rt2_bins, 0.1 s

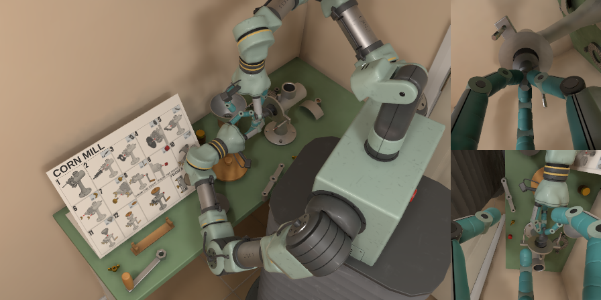R 370 -63 339, 0 0 -100, 78 -62 0, 68, tips 0 -42 146, 37 21 146, -36 21 147. L 410 -189 160, -24 -97 2, 0 -2 -100, 6, tips 0 10 146, 10 -6 146, -10 -7 146. Base. Camera -36 660 1227, 34 -51 -79, -83 -55 0

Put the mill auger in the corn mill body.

0 128 128 128 128 128 128 133 128 128 128 128 128 128 128 128 128 128 126 128 128 128 128 255 128 128 128 128 128 128 128 128 128 128 128 128
